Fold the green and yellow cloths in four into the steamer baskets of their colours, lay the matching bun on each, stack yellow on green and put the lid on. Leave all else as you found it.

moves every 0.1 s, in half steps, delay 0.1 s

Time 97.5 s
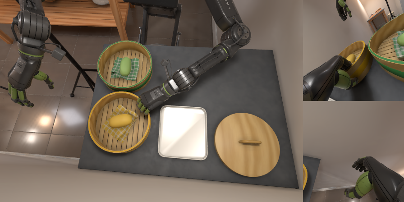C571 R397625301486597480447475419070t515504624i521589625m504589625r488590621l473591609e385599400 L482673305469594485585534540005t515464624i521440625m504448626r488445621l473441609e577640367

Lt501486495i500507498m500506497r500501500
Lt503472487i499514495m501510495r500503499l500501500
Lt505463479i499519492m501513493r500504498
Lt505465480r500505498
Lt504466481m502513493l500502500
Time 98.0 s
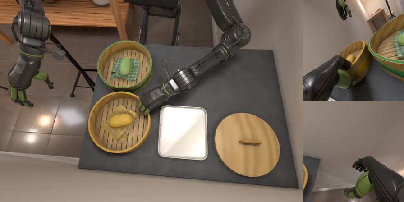C571 R397625301486597480447475419070t515504624i521589625m504589625r488590621l473591609e385599400 L482673305469594486585534540000t516460623i521443624m503448625r488446621l473441609e577640367

Lm504513493
Lr501505498
Ll501502499
L500496502
L500494502
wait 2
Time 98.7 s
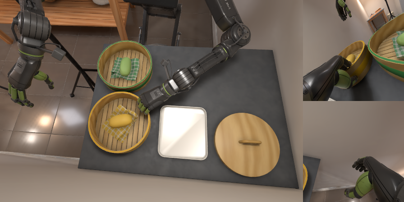C571 R397625301486597480447475419070t515504624i521589625m504589625r488590621l473591609e385599400 L482673305469594486585534540000t516460623i521443624m502449625r487446621l473441609e577640367

hold
L500492502
L500484502
L500468502t503466481i499518492l499501500
L502450500
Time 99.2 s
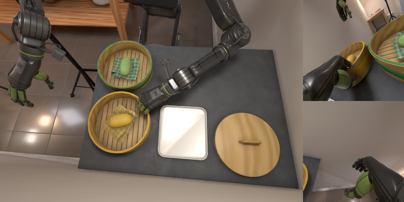C571 R397625301486597480447475419070t515504624i521589625m504589625r488590621l473591609e385599400 L482671305469594486585534540000t516460623i521443624m502449625r487446621l473441609e577639367

L502426500e503464490
L501412506m503513493l501502500
L501410516498502502500
L504422530498506502500
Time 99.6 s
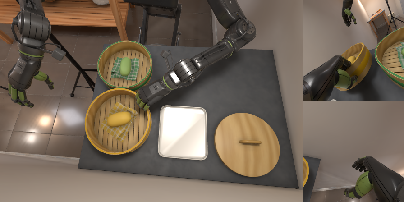C571 R397625300486597480447475419070t515504624i521589625m504589625r488590621l473591609e385599400 L482656305470594486585533540000t517460623i521443624m504449625r488447621l472442609e578632365

L508442555498514504500t500466481m500512493l500502499
L510464579498520504500
L512482597498524502500
L513492609498528502500e542500526
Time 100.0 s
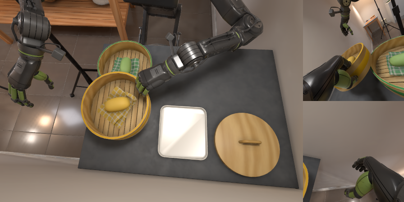C571 R397625301486597480447475419070t515504624i521589625m504589625r488590621l473591609e385599400 L484646318468594489589534530000t517460623i521443624m503450625r488448621l472443609e582629366

L513496615500530504500
L513496615500530504500
L511496611500528504500
L511496607500528504500t500467482m503513493l501501500
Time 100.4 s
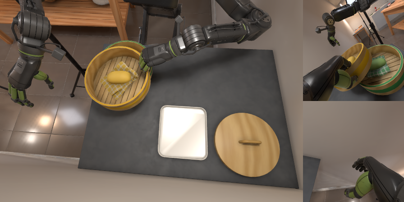C571 R397625301486597480447475419070t515504624i521589625m504589625r488590621l473591609e385599400 L486646342467594496594533511000t517460623i521443624m502450625r488448621l472443609e591629372

L509496591500524504500
L506498571500518502500
L504498545500512502500e511500509
L502496522e506494504
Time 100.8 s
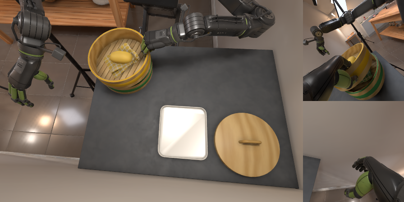C571 R398625301486597480447475419070t515504624i521589625m504589625r488590621l473591609e385599400 L488646360467594501594533496000t517460623i521443624m503450626r488447621l473443609e595630376

Lt499467482
L500496504
L500496504500500506500
hold
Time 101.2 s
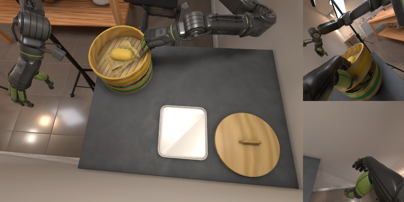C571 R397625301486597480447475419070t515504624i521589625m504589625r488590621l473591609e385599400 L488646361467594501594533495000t516460623i521443624m503450626r488448621l473443609e596629376

hold
Lt498467482m502513492
hold
hold
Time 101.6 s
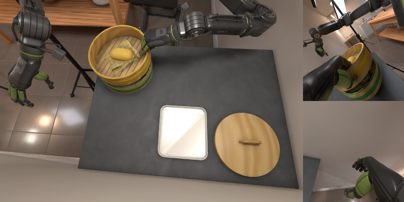C571 R398625301486597480447475419070t515504624i521589625m504589625r488590621l473591609e385599400 L488646361466594501594534495000t517460623i521443624m505450626r488447621l473443609e596629377

Lt497467482m499511493
hold
L502504502497500514500
L504516502496500524500
L508524503496500530500
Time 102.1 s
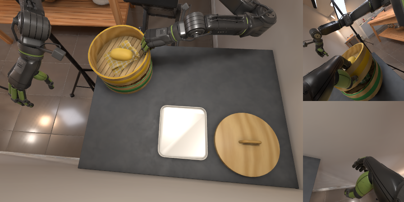C571 R397625301486597480447475419070t515504624i521589625m504589625r488590621l473591609e385599400 L488647361463593501593537495000t517460623i521443624m506449626r488447621l473443609e597630378

L506524504496500530500
L504522502496498522500t496467482r501503499l501502499
L502520502
L502512502
